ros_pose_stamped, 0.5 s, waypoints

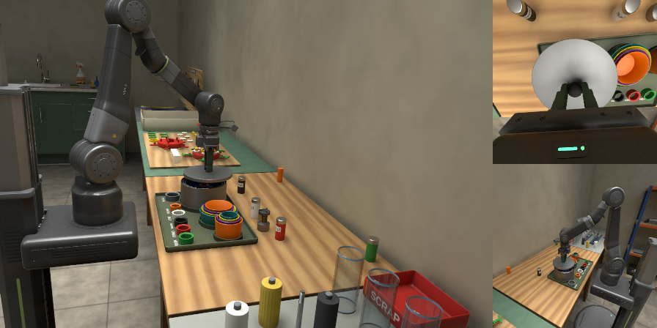R 422 104 146, 0 -1 -100, 0 -100 1, 27. Base. Camera 142 -1135 533, 31 91 -28, 95 -30 6
pose: {position: {x: 0.4215, y: 0.1040, z: 0.1464}, orientation: {x: 1.000, y: -0.002, z: 0.002, w: 0.003}}
gripper: {position: 0.0266}
base: {forward: 0.0000, left: 0.0000, turn_left: 0.000}

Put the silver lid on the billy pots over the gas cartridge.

pose: {position: {x: 0.4073, y: 0.1100, z: 0.1354}, orientation: {x: 1.000, y: -0.007, z: 0.001, w: 0.001}}
gripper: {position: 0.0000}
base: {forward: -0.0001, left: 0.0002, turn_left: 0.000}
